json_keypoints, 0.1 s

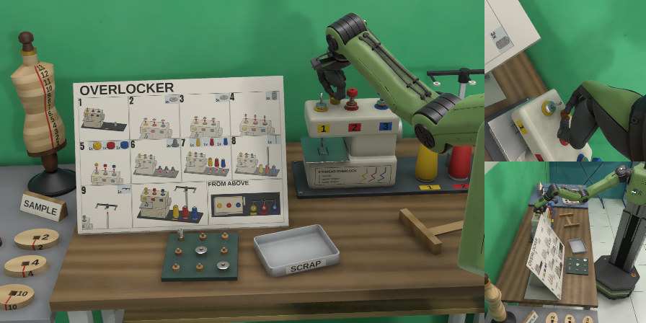R 629 -515 226, -14 -22 -96, 84 -54 0, 2, tips 18 34 107, 19 57 108, 6 44 68, -10 41 60. Base. Camera -71 756 856, 54 -69 -48, -80 -60 -3
{"arm": {"points": [645.6, -488.3, 342.1, 619.4, -509.2, 226.4, 637.8, -521.0, 226.4], "thumb": [17.9, 33.7, 106.6], "index": [19.2, 56.9, 107.8], "middle": [6.2, 44.2, 67.5], "ring": [-9.9, 41.2, 59.6]}, "base": [0.0, 0.0, 0.000]}

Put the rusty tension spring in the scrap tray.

{"arm": {"points": [641.9, -496.6, 355.0, 620.8, -506.7, 236.8, 636.2, -519.7, 236.9], "thumb": [17.9, 35.1, 106.0], "index": [19.5, 54.8, 106.7], "middle": [6.3, 44.3, 67.6], "ring": [-9.9, 41.2, 59.7]}}
